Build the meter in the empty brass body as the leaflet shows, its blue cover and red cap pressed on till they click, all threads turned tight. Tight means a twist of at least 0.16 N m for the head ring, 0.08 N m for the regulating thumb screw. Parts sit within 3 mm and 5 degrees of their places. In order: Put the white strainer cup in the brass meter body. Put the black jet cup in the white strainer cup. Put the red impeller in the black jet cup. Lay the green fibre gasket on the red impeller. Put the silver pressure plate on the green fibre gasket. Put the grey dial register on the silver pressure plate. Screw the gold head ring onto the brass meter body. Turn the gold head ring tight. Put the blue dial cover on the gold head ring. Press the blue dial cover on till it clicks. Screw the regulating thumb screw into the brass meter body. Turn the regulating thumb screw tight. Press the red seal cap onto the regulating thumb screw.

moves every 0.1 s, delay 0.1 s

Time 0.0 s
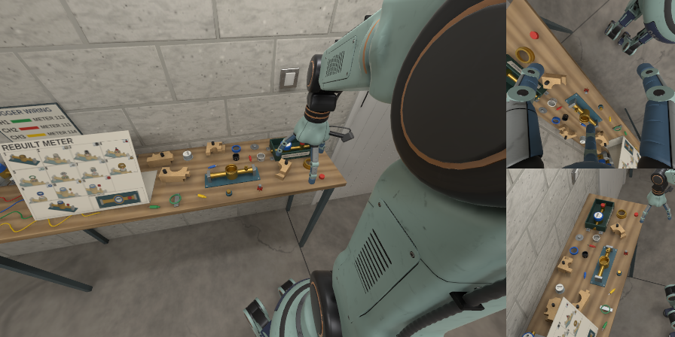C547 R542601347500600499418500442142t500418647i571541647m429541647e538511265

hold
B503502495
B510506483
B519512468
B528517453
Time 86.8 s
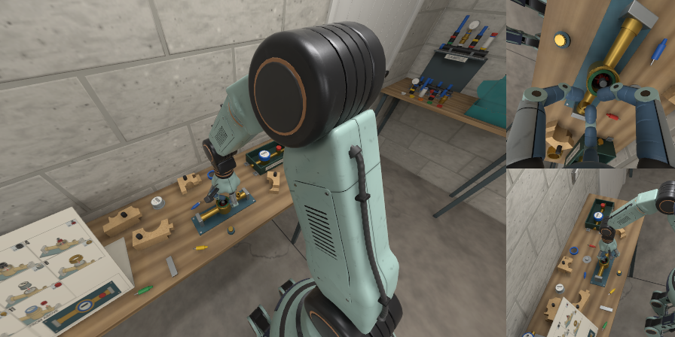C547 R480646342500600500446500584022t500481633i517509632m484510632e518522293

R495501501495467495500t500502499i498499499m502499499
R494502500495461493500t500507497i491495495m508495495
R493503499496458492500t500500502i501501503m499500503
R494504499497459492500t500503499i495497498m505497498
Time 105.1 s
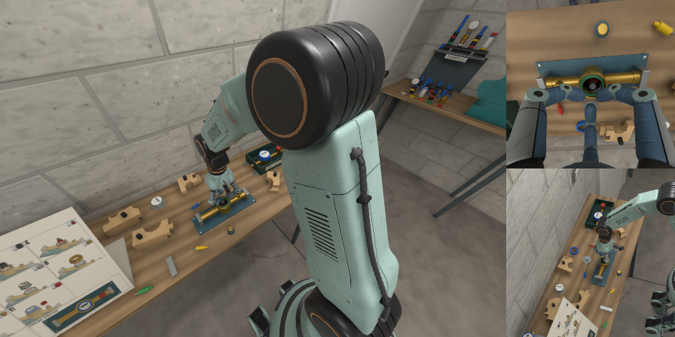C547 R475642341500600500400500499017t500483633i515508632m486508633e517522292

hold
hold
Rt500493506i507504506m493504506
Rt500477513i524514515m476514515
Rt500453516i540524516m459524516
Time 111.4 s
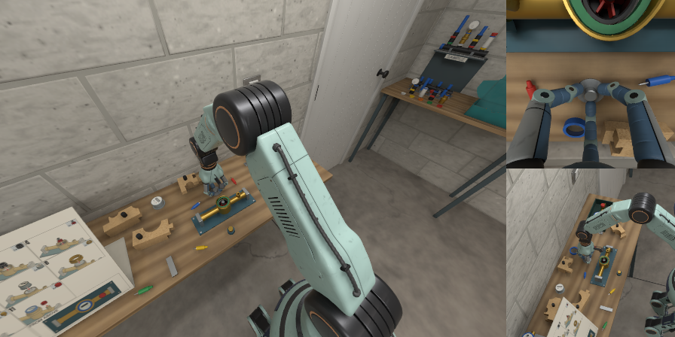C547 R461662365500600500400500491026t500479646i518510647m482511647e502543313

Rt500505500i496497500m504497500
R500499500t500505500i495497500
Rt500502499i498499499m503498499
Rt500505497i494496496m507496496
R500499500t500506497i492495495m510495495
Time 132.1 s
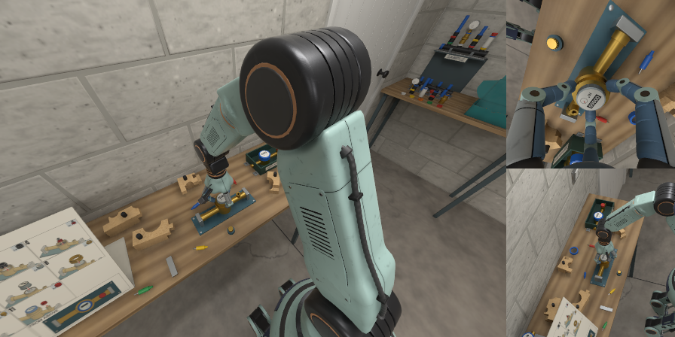C547 R474646341500600501450499586049t500468646i529517646m472516646e516523293

R500501499500554500500
R500501499500555501500
R500501499499555501500
R500501500499555501500
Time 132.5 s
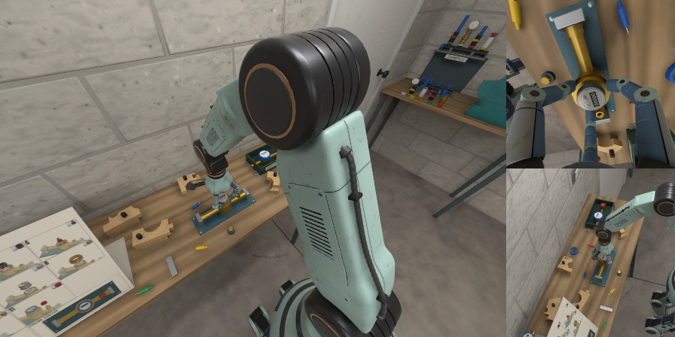C547 R474646341500600501529499596049t500468646i529517646m472516646e515523293

R500501500500555501500
R500501500500555501500
R500501500500555501500
R500501500500554501500
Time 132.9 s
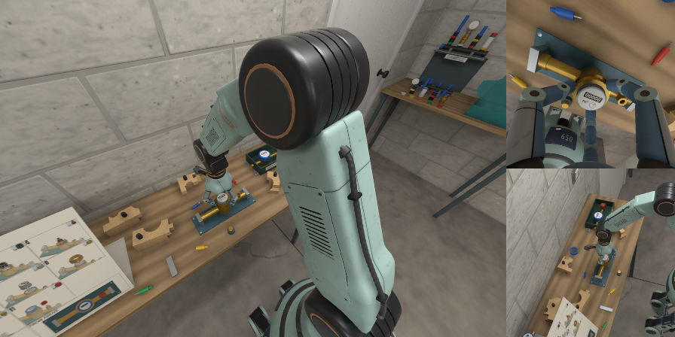C547 R474646341500600500590500544049t500468646i530516646m472516646e515524294

R500501500500555501500
R500501500500553500500t500523490i470484485m525481486
R500501500501544500500
R500501500501530500500
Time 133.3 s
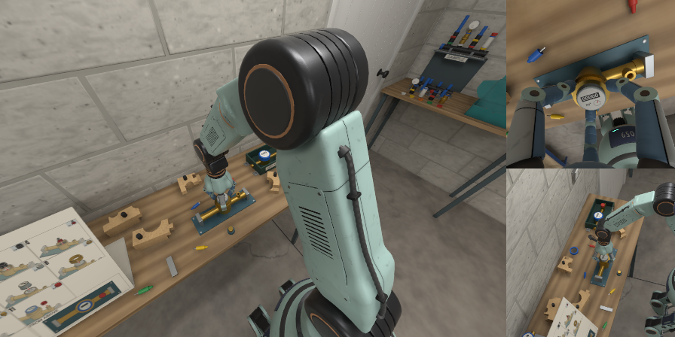C547 R474646341501600499594499465049t500467646i529516646m472516646e515524294

R500501500500516501500
hold
R500501500501501500500
hold
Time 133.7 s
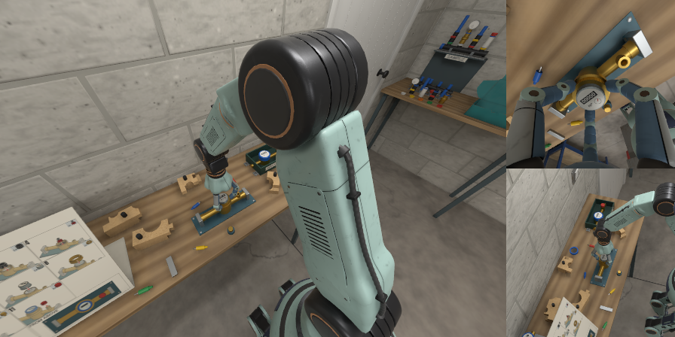C547 R474646341500600499580499440049t500467646i529517646m471515646e515524294

Ri472484486m527483487
Rt500518493i478487490m521487491
R500501500501498500500t500506498i492495498m507495498
R500501500501497500500t500499500i501500500m499500500
Rt500497500i503502500m497502500
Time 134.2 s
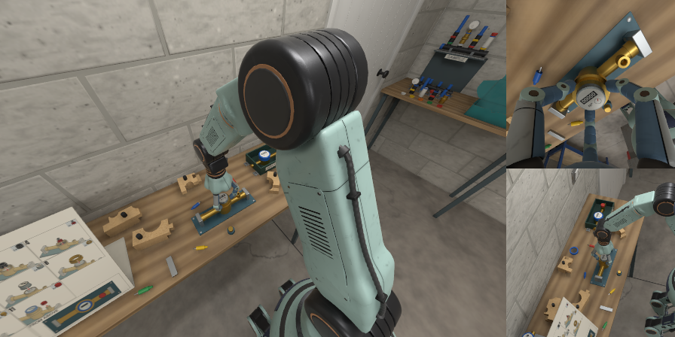C547 R474646341500600500580499440051t500466646i529517646m471515646e515524294

R500501500500497500500t500497500i504502500m497502500
R500501500500487500500m498502500
R500500500500476500500i501501500
R500499500500462500500t500499500
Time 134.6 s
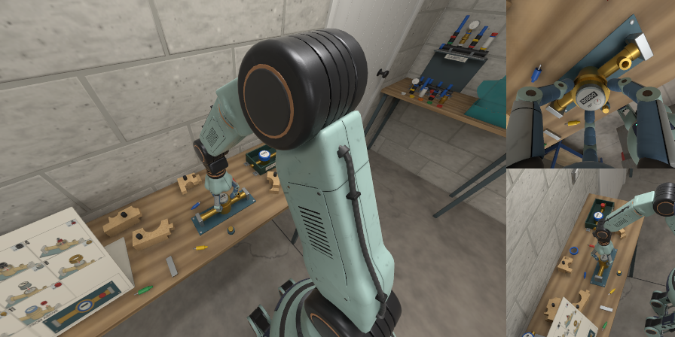C547 R474646341500600500588499452058t500463646i533519646m468517646e515524294

R500499501500451500500
R500499501500446500500i501500500m499501500
R500500500500445500500m499502500
R500500500500445500500t500499500
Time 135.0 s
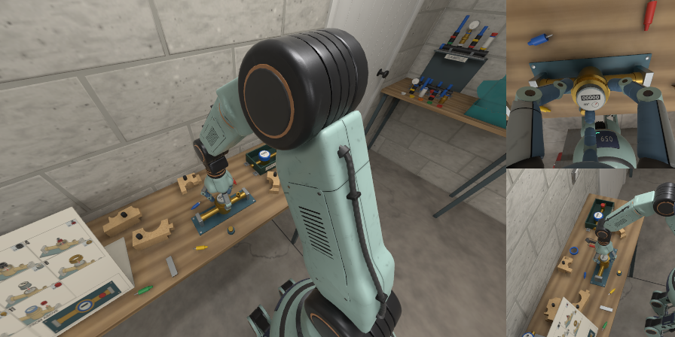C547 R474646341500600500599500512059t500462646i532519646m467517646e515524294

R500500500500446500500
R500500500500446500500
R500500500500445500500
R500500500500445500500
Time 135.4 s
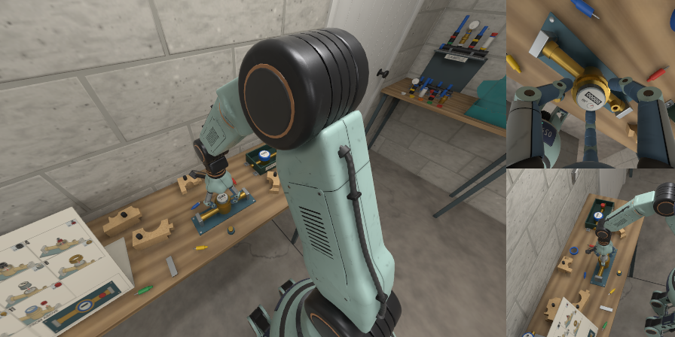C547 R474646341500600500550500587061t500461646i533519646m467519646e515524294

R500500500500446500500
R500500500500446500500
R500500500500445499500
R500500500500445499500
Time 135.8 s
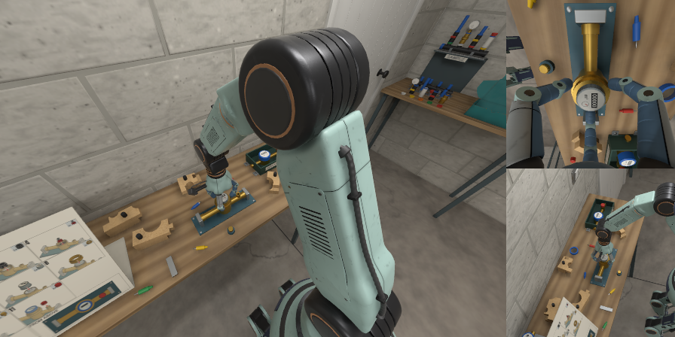C547 R474646341500600500481500598061t500461646i533519646m467519646e515524293

R500500500500446500500
R500500500500446500500
R500500500500445500500
R500500500500446500500
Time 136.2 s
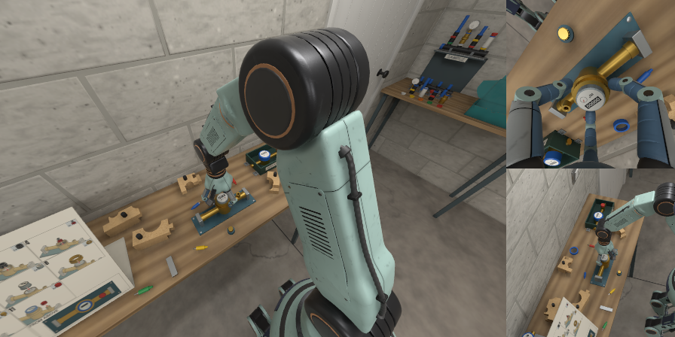C547 R474646341500600500415500553061t500461646i533519646m467519646e515524293

R500500500500445500500
R500500500500445499500
R500500500501448499500
R500500500500457500500
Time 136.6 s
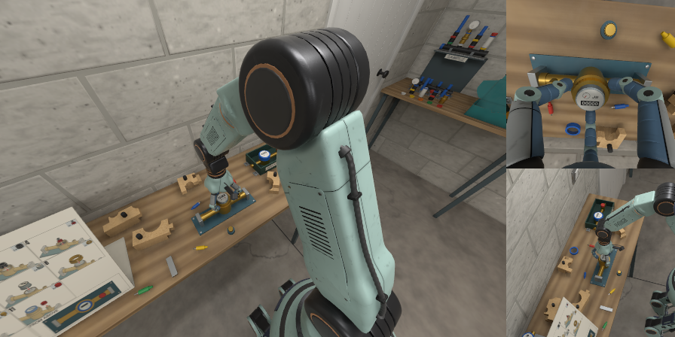C547 R474646341500600500404500473061t500461646i533519646m467519646e515524294

R500500500500469500500
R500500501500484500500
R500500500
R500500500500499500500
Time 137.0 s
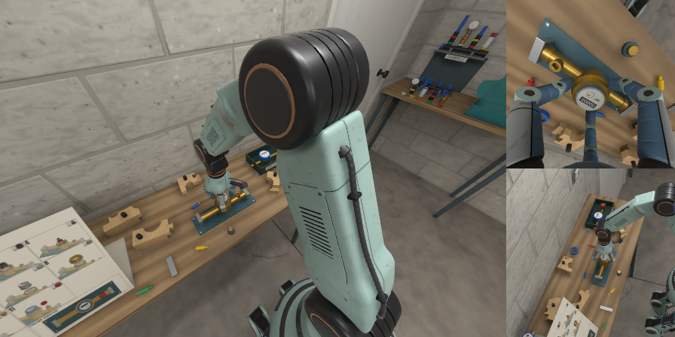C547 R474646341500600500427500432061t500461646i533519646m467519646e515524294

hold
hold
R500500500500502500500t500504501i496498501m504498501
hold
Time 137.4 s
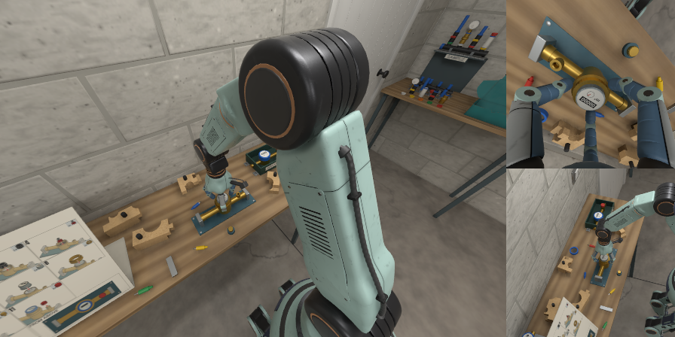C547 R474646341500600500427500432060t500462646i533519646m467519646e515524294

R500500500500502500500t500504500i496498500m504498500
R500500500500503500500t500505500i495497500m505497500
R500500500500512500500t500506500i499500500m501499500
R500500500500524500500t500504499i495497498m505497498
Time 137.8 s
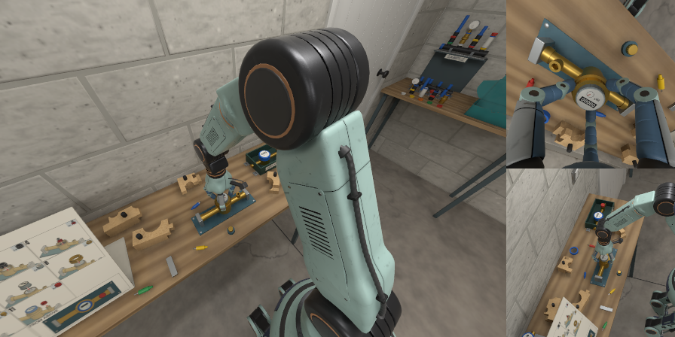C547 R474646341500600500424500436053t500466647i530517647m470518647e515524294

R500501500500538500500t500509497i486493495m513492495
R500501500500549500500t500515494i479488491m521487491
R500500500500553500500t500516494i478488491m521487491
R500500500500555501500t500516494
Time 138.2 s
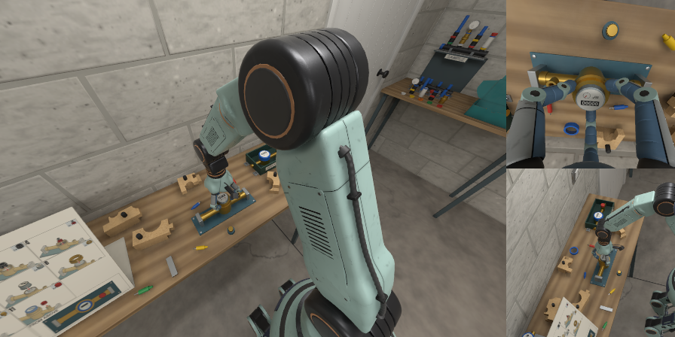C547 R474646341500600500400500491050t500467646i529516646m472517646e515524294

R500500500500555501500i478489491
R500500500500555500500
R500500500500555500500
R500500500500554500500
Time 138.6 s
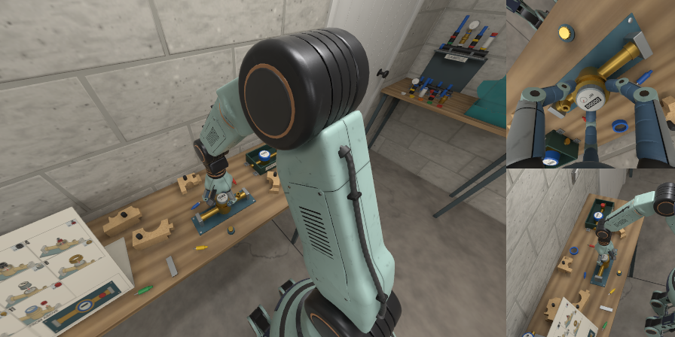C547 R474646341500600500433500574050t500468646i529516646m472517646e515524294

R500500500500555500500
R500500500500554500500
R500500500500554501500
R501500500500555501500
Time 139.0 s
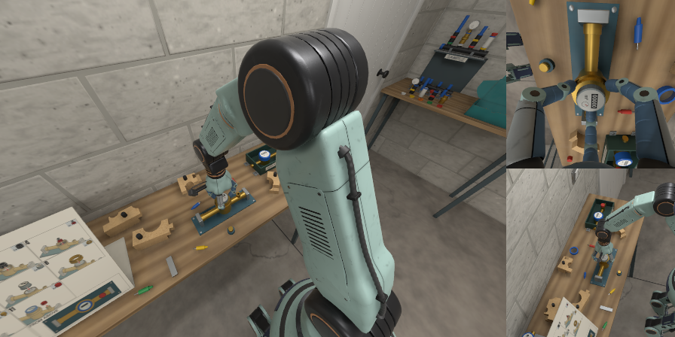C547 R474646341500600500508500600050t500468646i529516646m472517646e515524293

R501500501500556500500
R500500500500554500500i477490491
R500500500500554501500
R501500500500555501500
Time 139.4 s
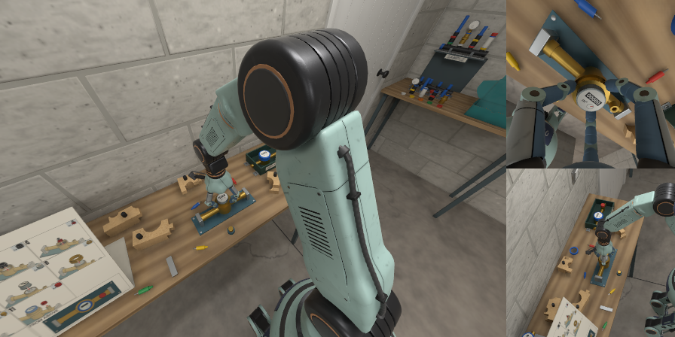C547 R474646341501600500572499570050t500468646i529516646m472517646e515524294

R501500500500555500500
R501500500500555500500
R501500500500554501500
R501500500500553501500
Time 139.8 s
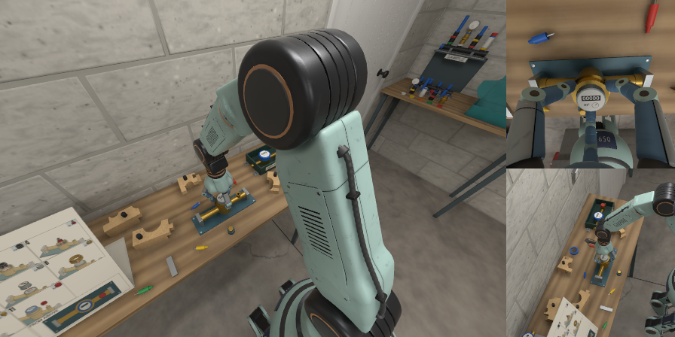C547 R474646341500600500599500484050t500467646i529516646m471517646e515524294

R500500500500543500500
R500500500501531500500i478491492
R500500499501517500500
hold
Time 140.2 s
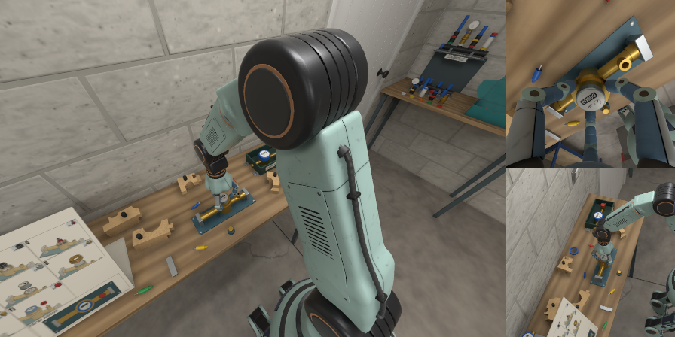C547 R474646341500600500581500441050t500467646i528516646m471516646e515524294

hold
hold
R500500500500498500500t500508498i489495497m511494497
Rt500501500i499500500m501500500
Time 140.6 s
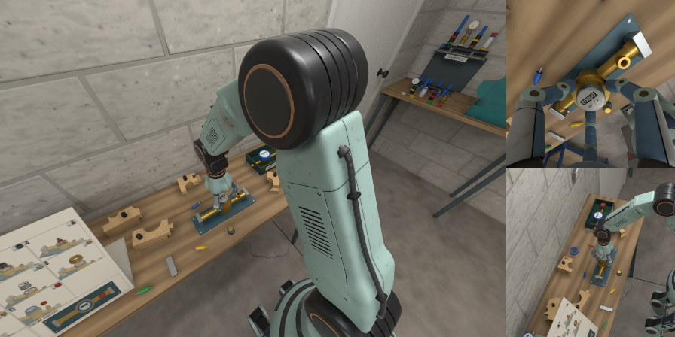C547 R474646341500600500580500439050t500467646i529516646m471516646e515524294

R500500500500498500500t500498500i502501500m498501500
R500500499500497500500t500496500i504502500m497502500
R500500499500488500500t500496500m497502500
R500500500501476500500
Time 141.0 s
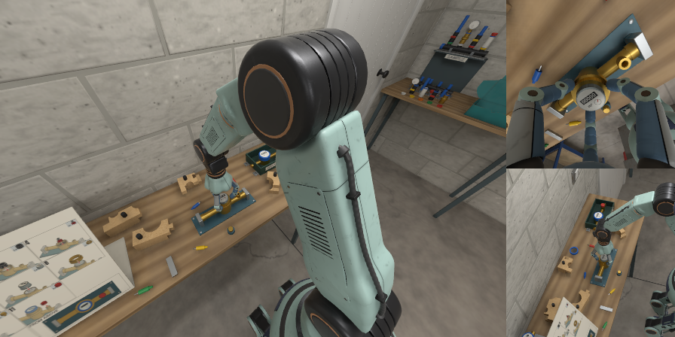C547 R474646341500600500583499444056t500464647i531518647m469518646e515524294

R500500501501462500500i502501500
R500500500500451500500
R500500500500447500500
R500500500500446500500t500499500
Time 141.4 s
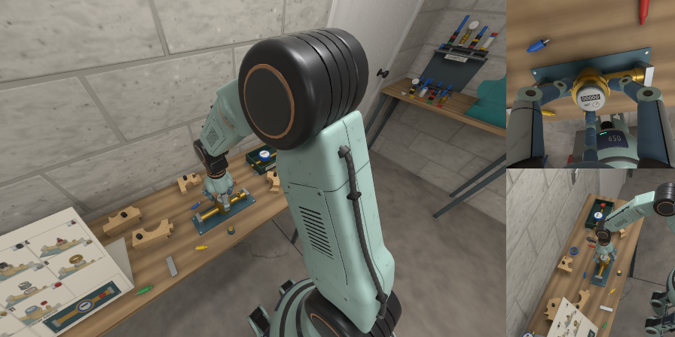C547 R474646341500600500600500502060t500462647i533519647m467519646e515524294

R500500500500445499500
R500500500500444499500
R500500500500445500500
R500500500500446500500
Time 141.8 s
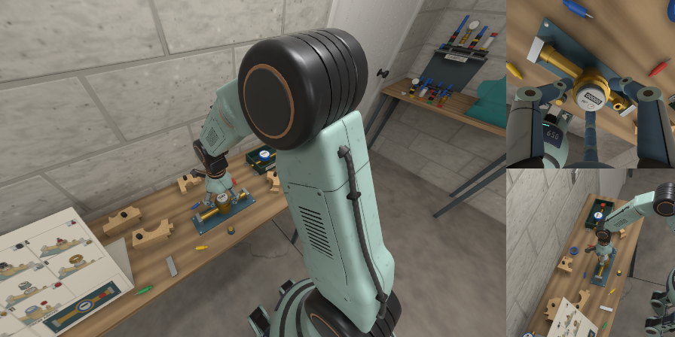C547 R474646341500600500567499575061t500461647i534519647m467519646e515524294

R500500500500446500500
R500500500500446499500
R500500500500445499500
R500500500500445500500
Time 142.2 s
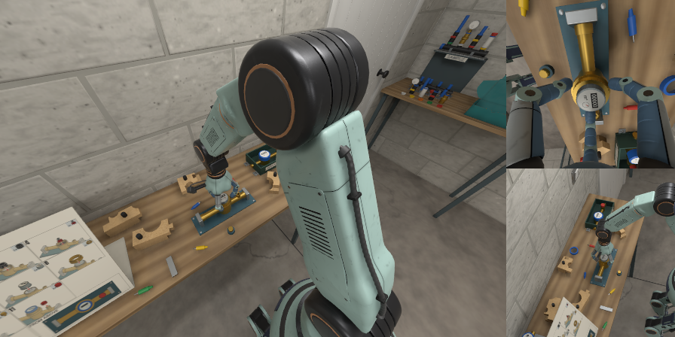C547 R474646341500600500492500600061t500461647i534519647m467519646e515524293

R500500500500445500500
R500500500500446499500
R500500500500445499500
R500500500500445500500
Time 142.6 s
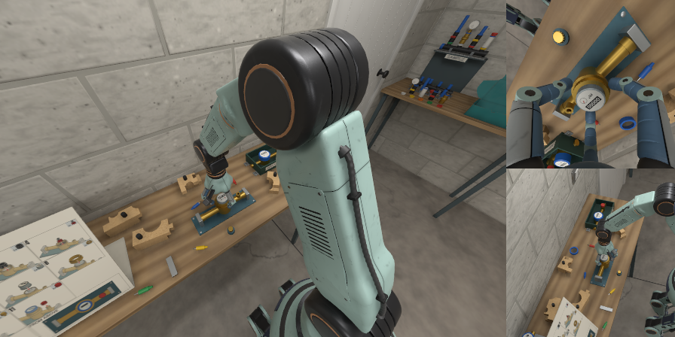C547 R474646341500600500421500562061t500461647i534519647m467519646e515524293

R500500500500445500500
R500500500500446499500
R500500500500445499500
R500500500500446500500
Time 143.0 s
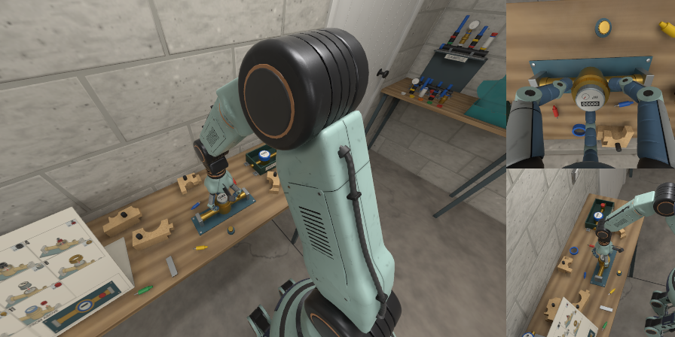C547 R474646341500600500403500474061t500461647i534519647m467519646e515524294

R500500500500457500500
R500500500500469500500
R500500500500483500500
hold
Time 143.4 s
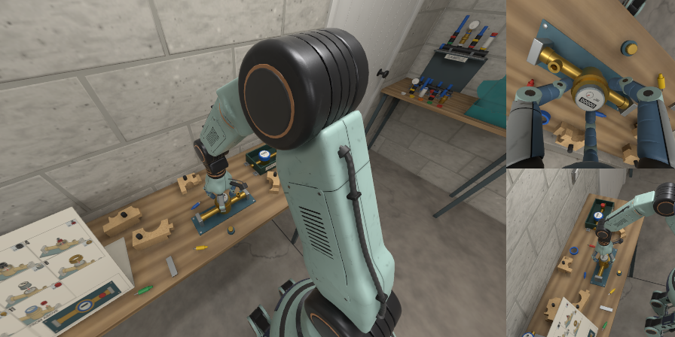C547 R474646341500600500426500433061t500461647i534519647m467519646e515524294

hold
R500500500500501500500t500505500i496498500m504498500
R500500500500502500500
Rt500505500i496498500m504498500
R500500500500503500500t500505500i496498500m500500501
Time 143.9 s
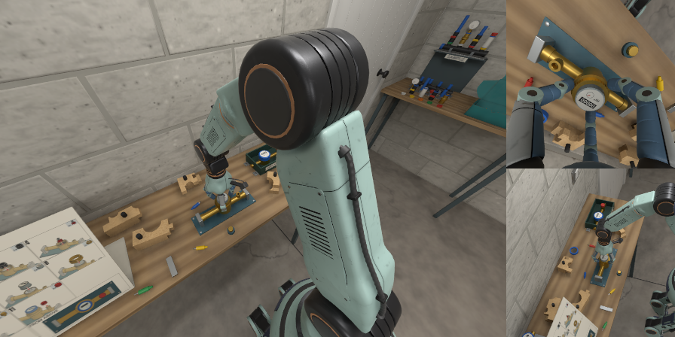C547 R474646341500600500426500432055t500464647i531518647m469518647e515524294

R500500500500512500500t500500499i496498500m499500500
R500500500500524500500t500503499i497498499m504497499
R500500500500538500500t500510497i489494496m512493496
R500500500500549500500t500516495i481490492m520489492
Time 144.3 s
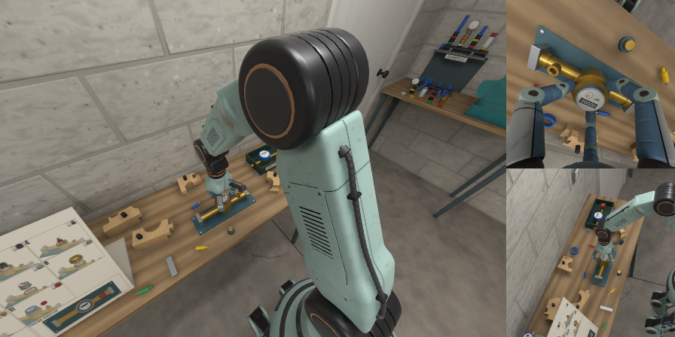C547 R474646341500600500411500454053t500466646i530516647m470518647e515524294

R500500500500553500500t500517494i478489491m521487491
R500500500500555500500
R500500500500555500500t500516495
R500500501500554501500
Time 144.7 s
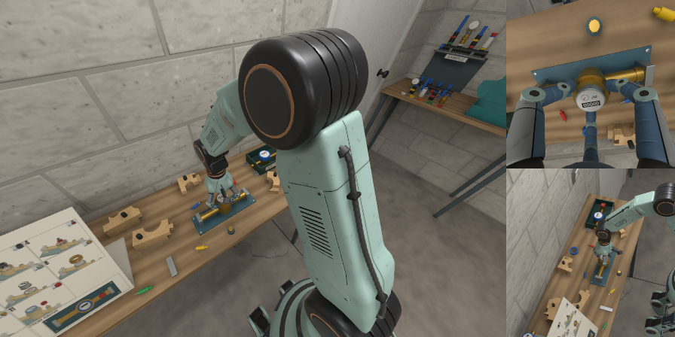C547 R474646341500600500402500522050t500468646i529516646m471518646e515524294

R500500501500555501500
R500500501500554500500
R500500501500554500500
R500500500500555500500
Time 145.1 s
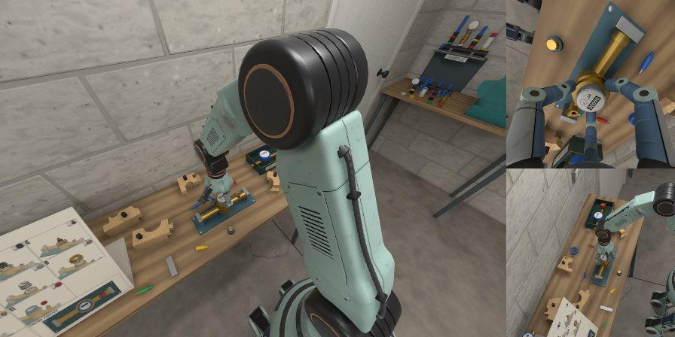C547 R474646341500600500449500586050t500468646i529515646m471517646e515524294

R501500500500555500500i478491492
R501500500500554500500
R501500500500554501500
R501500500500555501500
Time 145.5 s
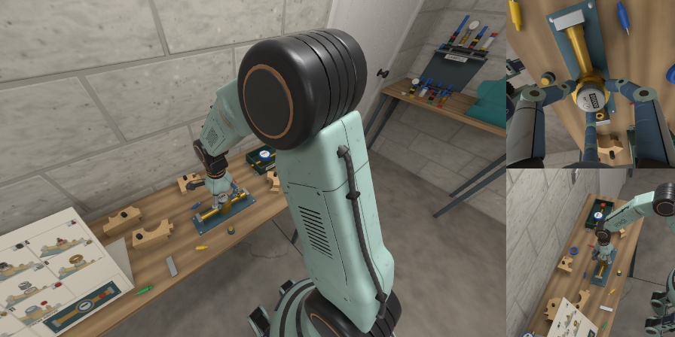C547 R474646341500600500538500592050t500468646i529516646m471517646e515524294

R501500500500555500500
R501500500500555500500
R501500500500555500500
R501500500500555500500
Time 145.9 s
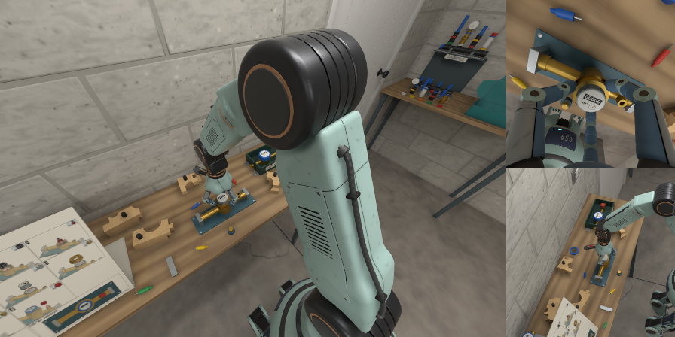C547 R474646341500600500594500534050t500468646i529515646m471517646e515524294

R501500500500554500500
R501500499500552500500
R501500499500543500500
R501500499500531500500i478492491m519487492
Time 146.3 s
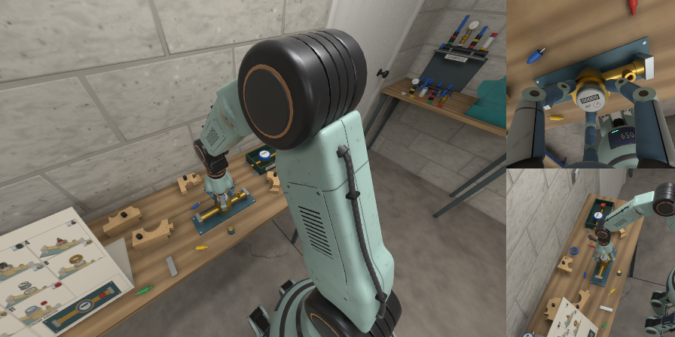C547 R474647341500600500594500465050t500467646i529515646m471517646e515524294

R500500499500517500500
hold
hold
hold
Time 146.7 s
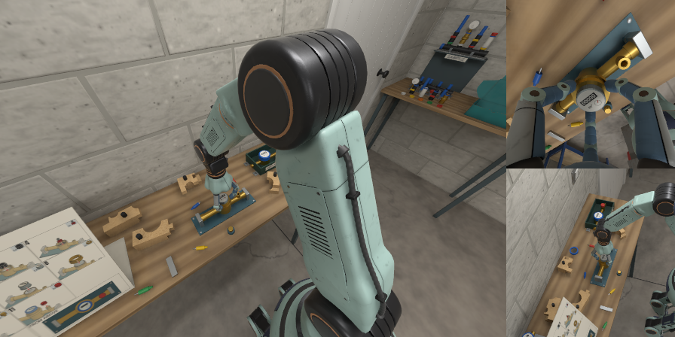C547 R474647341500600500579500439050t500467646i528516646m471517646e515524294

R500500499500498500500t500508498i489496497m510493497
R500500499500497500500t500499500i499500500m501500500
Rt500498500i502501500m498501500
R500500499500497500500t500496500i504502500m497502500
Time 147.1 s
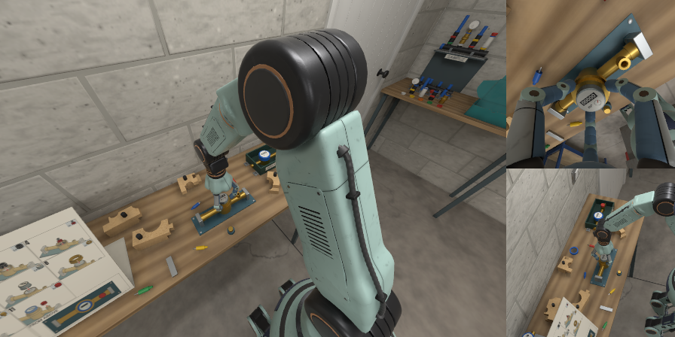C547 R474647341500600500581500441052t500466647i529516647m470517646e515524294

R500500500500488500500m497502500
R500500500500476500500
R500500500500463500500t500499500i502501500
R500500500500452500500t500499500i501501500
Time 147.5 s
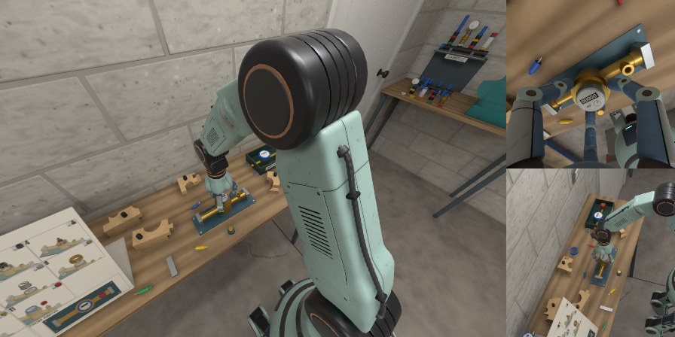C547 R474647341500600500593500463059t500462647i532518647m467519646e515524294

R500500500500448500500t500499500i501501500
R500500500500446500500
R500500500501447500500
R500500500501447500500
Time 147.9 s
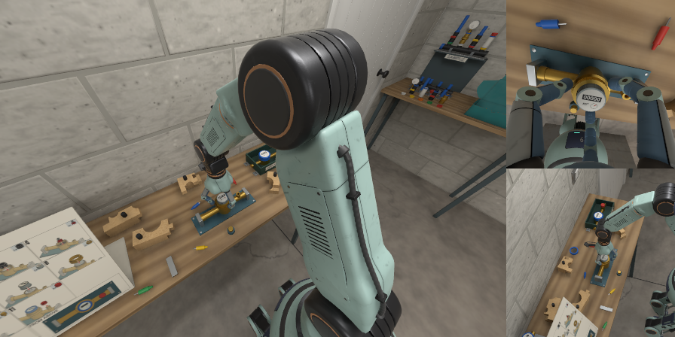C547 R474647341500600500592500539061t500462647i533519647m467519646e515524294

R500500500500446499500
R500500500500447499500
R500500500500447500500
R500500500500447500500
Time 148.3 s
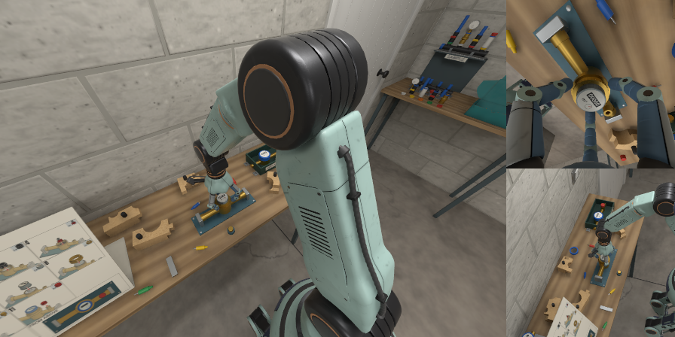C547 R474647341500600501535499594061t500462647i534519647m467519646e515524294

R500500500500447499500
R500500500500446499500
R500500500500447500500
R500500500500447500500
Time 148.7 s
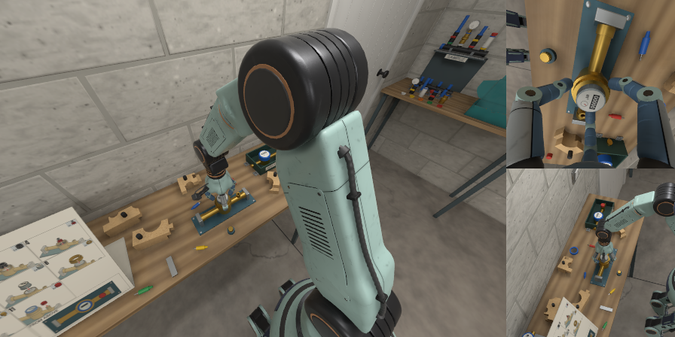C547 R474647341500600500458500591061t500462647i534519647m467519646e515524294

R500500500500446499500
R500500500500446499500
R500500500500447500500
R500500500500447500500
